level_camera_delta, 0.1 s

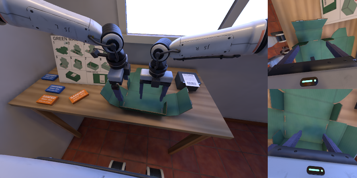R 94 387 299, 0 100 0, 99 0 -16, 96. L -55 343 329, 3 98 18, 16 -19 97, 124. Base. Head 8 47. Camera 1244, 0 73 68, 100 0 0

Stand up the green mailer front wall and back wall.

R516465534499500500460 L499508502503500500501 B500500500
